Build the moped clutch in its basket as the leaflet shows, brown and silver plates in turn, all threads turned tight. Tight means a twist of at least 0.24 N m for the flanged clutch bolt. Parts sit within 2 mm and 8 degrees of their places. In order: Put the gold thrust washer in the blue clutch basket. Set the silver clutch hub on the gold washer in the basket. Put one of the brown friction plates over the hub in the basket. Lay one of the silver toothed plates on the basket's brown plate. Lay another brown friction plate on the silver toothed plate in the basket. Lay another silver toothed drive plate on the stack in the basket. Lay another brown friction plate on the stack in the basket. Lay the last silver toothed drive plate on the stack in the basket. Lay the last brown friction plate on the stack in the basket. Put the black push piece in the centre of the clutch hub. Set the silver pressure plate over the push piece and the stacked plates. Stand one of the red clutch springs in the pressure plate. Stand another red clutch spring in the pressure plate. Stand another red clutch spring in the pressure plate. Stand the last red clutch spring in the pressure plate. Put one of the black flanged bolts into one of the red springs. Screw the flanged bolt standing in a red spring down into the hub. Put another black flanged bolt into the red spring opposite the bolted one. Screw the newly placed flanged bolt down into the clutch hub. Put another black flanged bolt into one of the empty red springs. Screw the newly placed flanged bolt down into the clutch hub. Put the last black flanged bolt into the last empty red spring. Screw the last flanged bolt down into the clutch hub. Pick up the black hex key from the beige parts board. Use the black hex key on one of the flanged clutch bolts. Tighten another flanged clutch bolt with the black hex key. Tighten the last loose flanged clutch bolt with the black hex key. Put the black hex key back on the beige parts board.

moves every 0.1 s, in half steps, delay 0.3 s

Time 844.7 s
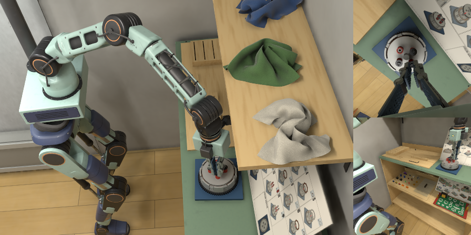C551 R506786428509599494578490439008e443690494

R500502500510620494500
R500502500510618494500
R500500500510618494500
R498500501511610495500
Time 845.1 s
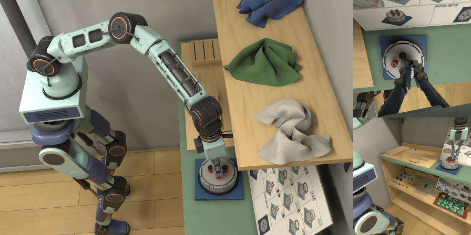C551 R506786428509599494501494400008e446694498

R500500500508568497500
R500500500502526499500
hold
hold
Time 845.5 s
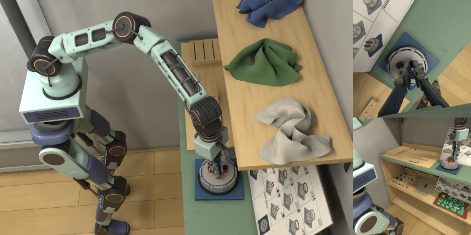C551 R506786428509599495433502425008e448697500

R500500500500498500510
R500500500500498500507
hold
hold
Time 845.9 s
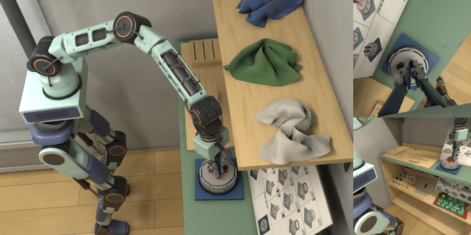C551 R506786428509599494432502427011e448697500

R500500500500492500500
R500498500497452502500
R499496498492406505500e495492492
R500498500490386506500
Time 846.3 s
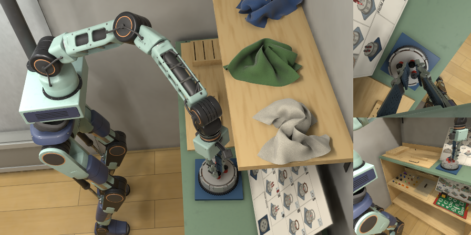C551 R506786428509599494434502425018e448696500

R501500502490382506500
R500498500490380506500
R499500498490380506500
R500500500490380504500
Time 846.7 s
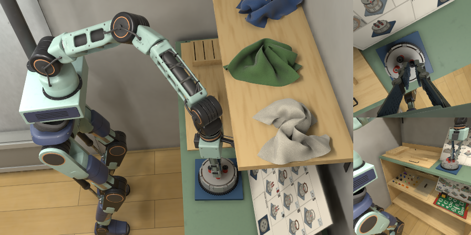C551 R506785428508599494505494400015e446694498

R500500500492382505500
R500500500490382506500
R500500500490380506500
R498500501490380506500
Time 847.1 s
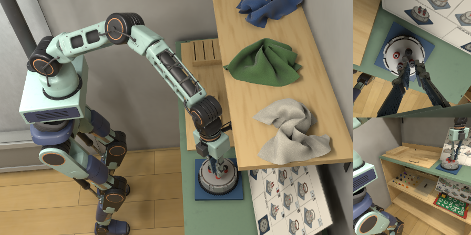C551 R506785428509599494581490442015e443690494

R500500500490382504500e489490486
R500500500492382505500
R500500500490382506500
R500500500489382505500
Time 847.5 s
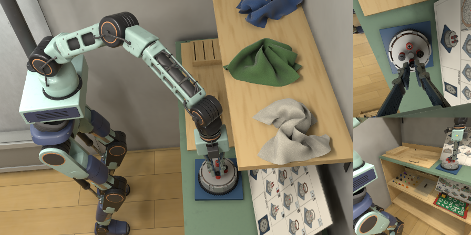C551 R506785428509599494595493529015e440688490

R500500500490382506500
R500500500490382506500
R500500500490382506500
R500500500490382506500
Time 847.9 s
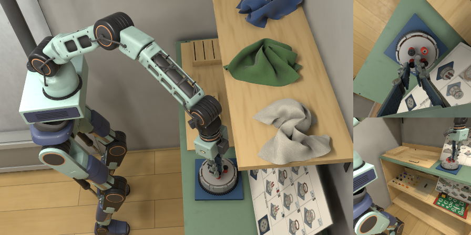C551 R506785428509599494538502593015e437686485

R500500500492382505500
R500500500492382505500
R500500500489382505500
R500500500489382505500
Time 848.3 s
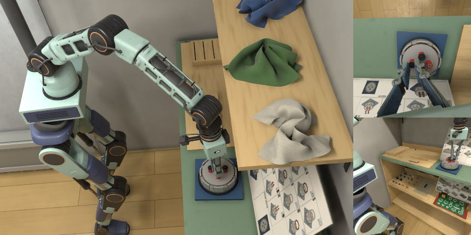C551 R506786428508599494451509587015e434685480

R500500500490382506500
R499500498490382506500
R500500500492380505500
R500500500492380505500
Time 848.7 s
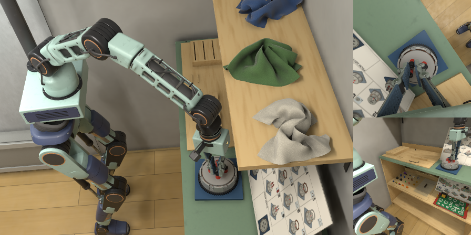C551 R506785428509599494402509516015e430685475

R500500500490390504500
R500500500494432501500
R500500500498476501500
hold
